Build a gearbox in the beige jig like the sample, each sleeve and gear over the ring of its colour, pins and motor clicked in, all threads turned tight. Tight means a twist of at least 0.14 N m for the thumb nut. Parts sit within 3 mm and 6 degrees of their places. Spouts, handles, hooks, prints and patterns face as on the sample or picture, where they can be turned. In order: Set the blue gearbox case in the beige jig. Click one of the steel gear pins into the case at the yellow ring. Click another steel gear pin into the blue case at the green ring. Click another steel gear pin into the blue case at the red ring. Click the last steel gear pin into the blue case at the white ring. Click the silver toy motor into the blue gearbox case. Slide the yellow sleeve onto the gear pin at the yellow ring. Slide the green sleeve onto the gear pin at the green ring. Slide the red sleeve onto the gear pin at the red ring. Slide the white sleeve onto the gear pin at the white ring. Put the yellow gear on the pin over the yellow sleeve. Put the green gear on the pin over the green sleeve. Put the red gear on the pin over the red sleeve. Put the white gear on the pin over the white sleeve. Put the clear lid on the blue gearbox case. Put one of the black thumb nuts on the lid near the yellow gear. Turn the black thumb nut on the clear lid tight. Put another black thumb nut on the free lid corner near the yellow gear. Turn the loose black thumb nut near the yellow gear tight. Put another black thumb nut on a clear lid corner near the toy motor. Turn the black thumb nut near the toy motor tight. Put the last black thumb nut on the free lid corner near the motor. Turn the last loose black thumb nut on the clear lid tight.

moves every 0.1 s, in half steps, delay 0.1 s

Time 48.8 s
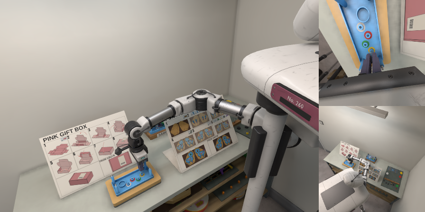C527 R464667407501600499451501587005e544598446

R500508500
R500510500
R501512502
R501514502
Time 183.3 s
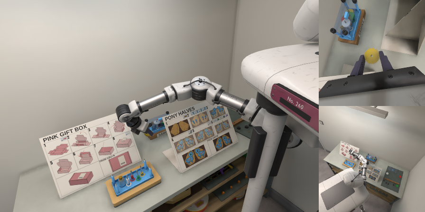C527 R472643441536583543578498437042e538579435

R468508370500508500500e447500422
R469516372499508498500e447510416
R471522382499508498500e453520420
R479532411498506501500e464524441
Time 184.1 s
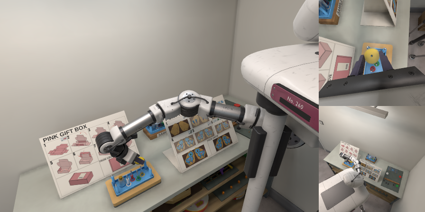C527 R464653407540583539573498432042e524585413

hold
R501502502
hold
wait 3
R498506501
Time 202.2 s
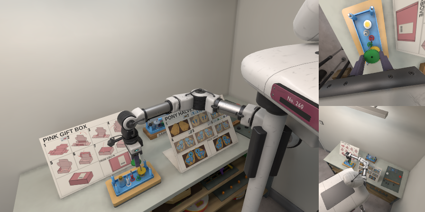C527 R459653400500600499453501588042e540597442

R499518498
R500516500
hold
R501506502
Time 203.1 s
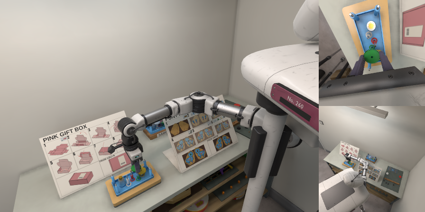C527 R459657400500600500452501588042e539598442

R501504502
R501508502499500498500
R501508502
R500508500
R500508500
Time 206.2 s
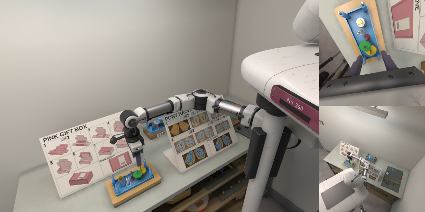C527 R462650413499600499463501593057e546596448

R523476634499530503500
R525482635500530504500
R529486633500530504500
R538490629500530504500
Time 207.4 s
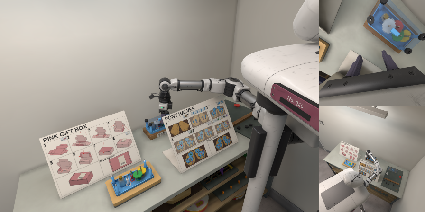C527 R501646485490599501526502596057e596596471

R622512565502530504500
R621512564501530502500
R621512564501530502500
R621512564501530502500
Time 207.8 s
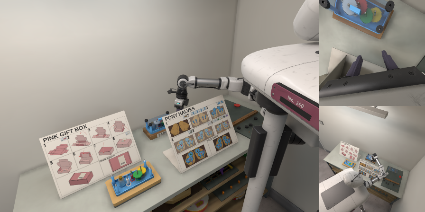C527 R526648498488599505547501588057e620597470

R622514565502530504500
R620512566503530503500
R621512568503528503500
R619510569503528501500e571516474
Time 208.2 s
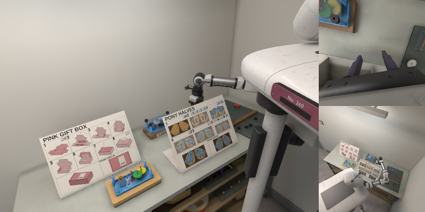C527 R552651512487599509564501577057e639599465

R619512571503530501500e564516472
R618512571503530503500
R619512571503530503500
R618510571503530503500
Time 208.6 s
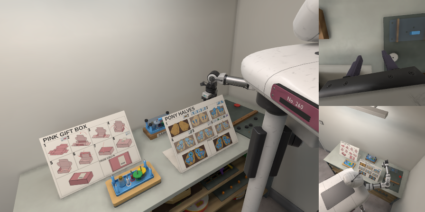C527 R577653527487598514579502561057e652602459

R618510573503530501500
R617512574504530500500
R617512574504530500500
R618512573504530500500
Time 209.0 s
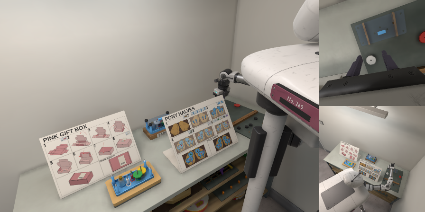C527 R601656542490598518590501543057e657603456

R619514575505530502500
R617518574505530502500
R615522575504530500500
R609528571504528500500
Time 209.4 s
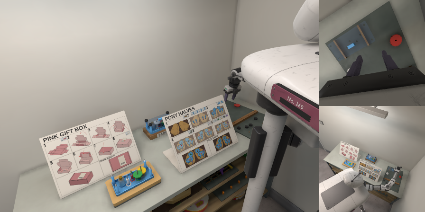C527 R626659557493597522598502522057e655604457

R599536564504526500500
R575540548504520498500
R537542525504512498500
R508534509502506499500
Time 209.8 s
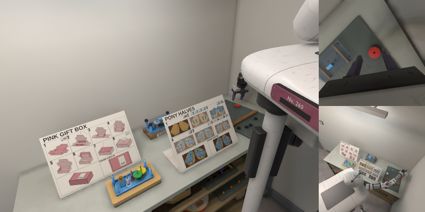C527 R642667567496597525600502508057e647607462

R500518504
R499504503
hold
hold
hold
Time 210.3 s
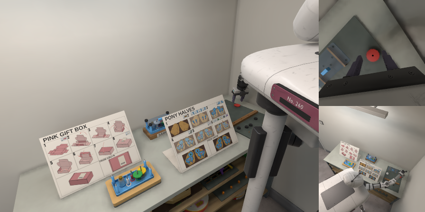C527 R642670567497597525600501506057e646609462

R498520496
R499536494
R500542496
R499530498
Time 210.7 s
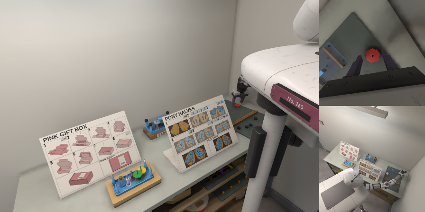C527 R642675566497597525600501506057e647611461

R499516498
R500506500
hold
R498500501500500500460
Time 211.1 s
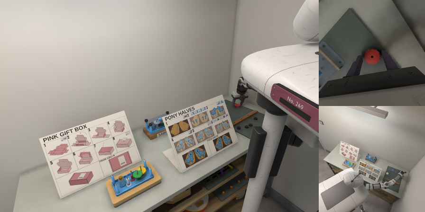C527 R642678566497597525600501506057e646613461

R500500500500500500460
R500500500500500500460
hold
R500500500500500500460
R500500500500500500490
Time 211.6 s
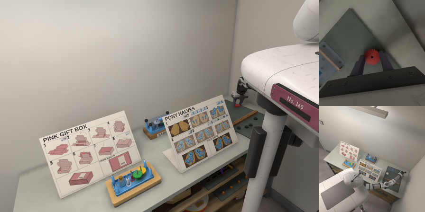C527 R642678566497597525600501506042e646613461

R500496500500500500490
R500482500500500500490
R500466500
R500458500
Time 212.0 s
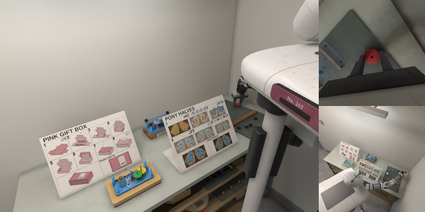C527 R642674566497597526600501506042e647611461

R502460499
R500474500
hold
hold
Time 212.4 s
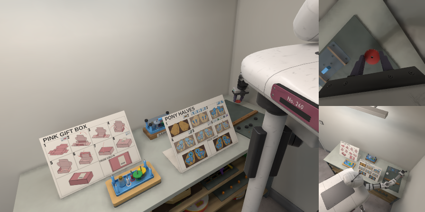C527 R642669566497597525600502506042e648608461

hold
R499494477500496500500
R497484451500490500500
R495474422500486500500
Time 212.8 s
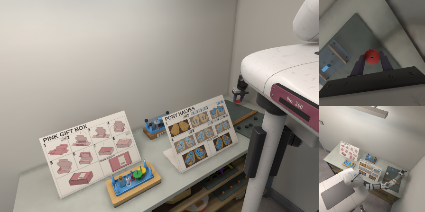C527 R641667562497597526600501510042e655608457

R489466403500482500500e599496425
R481462395498480501500e587498424
R476460393498480501500e571492433
R469460396498480501500
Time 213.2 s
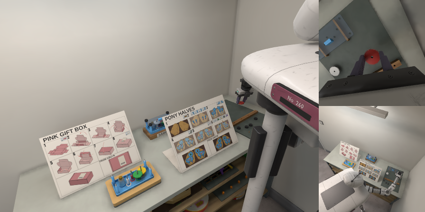C527 R638660542494597525597501523042e673606442

R465460398498480501500
R459456400498480501500
R456454401498480501500
R452454403498480501500
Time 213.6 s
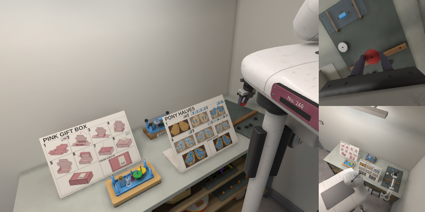C527 R630651521490597524593500536042e682603430

R449454406498480501500
R444454411498480501500
R441452412498480501500
R437452414498480501500
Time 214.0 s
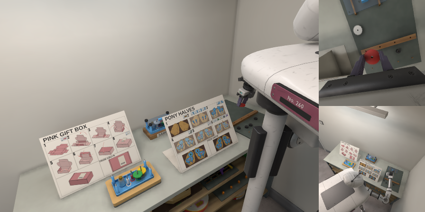C527 R619641503487597522587501549042e686598423

R435452415498478501500
R434452417498480501500e498484501
R431452421498480501500e496478506
R428450424500480500500e489472515
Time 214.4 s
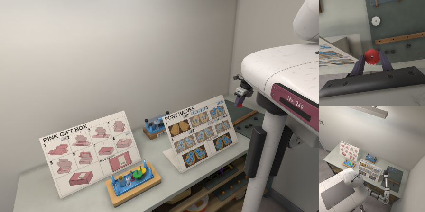C527 R605631486483597520579501561042e686594423

R427450425500480500500
R425452426498480501500
R424452428498480501500
R422452429498478501500
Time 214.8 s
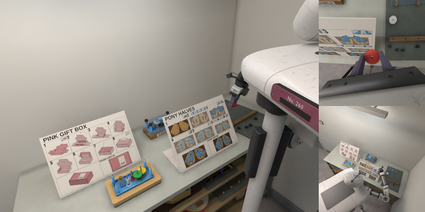C527 R590621470481597517570501571042e682586428

R420454430500478500500
R418456431500480500500
R416460431498480501500
R416462431499480503500
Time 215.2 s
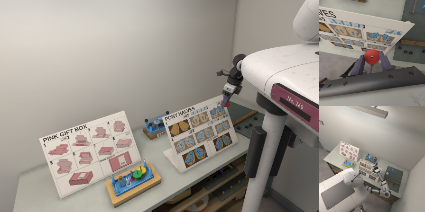C527 R573611456479597514559500581042e672576438

R414466432499480503500
R413472433500480500500
R415476438500482500500
R444486461501488502500
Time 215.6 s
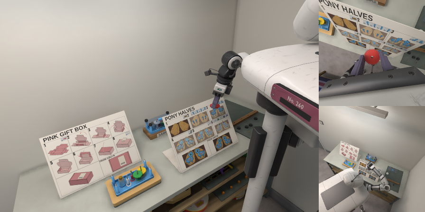C527 R555605442477597512547500588042e656565447

R480494484
hold
R503500501498500501500
R492500497e489508511
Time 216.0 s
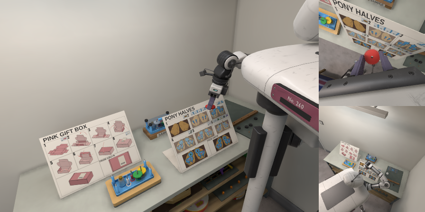C527 R553604440476597511545501589042e654564448

R462494477500492500500e446514541
R426490455500484500500e399512563
R406494442500480500500e372502561
R401498440500480500500e366506553
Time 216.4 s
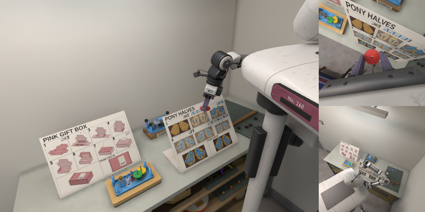C527 R540603432476597508537501593042e636566459

R401504442501480502500e365510540
R401512447501480502500e373502524
R401522451501480502500e374512517
R400528454499480503500e375530512
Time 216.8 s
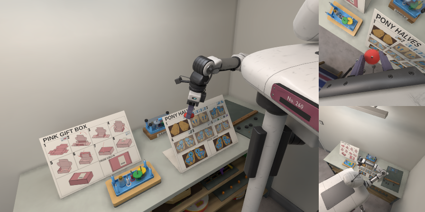C527 R519605421475597505523501597042e609567465

R399538458498480501500e382532505
R402544464500480500500e395522495
R404550469501480502500
R406556473501480502500
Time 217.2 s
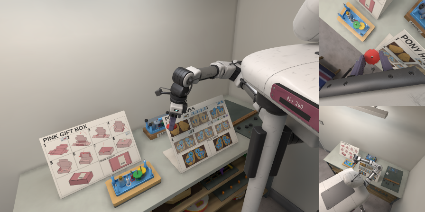C527 R499614413475597501509501600042e586572464

R407560477499480503500
R410562478499480503500
R410564478501480502500
R410566478501480502500
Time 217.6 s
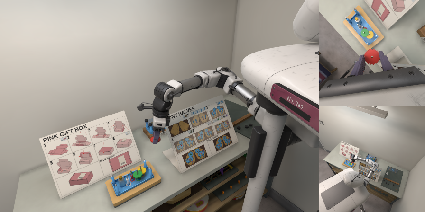C527 R480627408475597497494501600042e569579460

R411566479501480502500
R413568481500480500500
R413570481499482503500
R420572482499482503500
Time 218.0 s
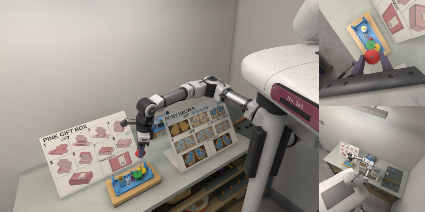C527 R462642403475597494480501598042e553588453

R438566487501484502500
R458554494501488502500
R478538499501494502500
R494526501498496501500
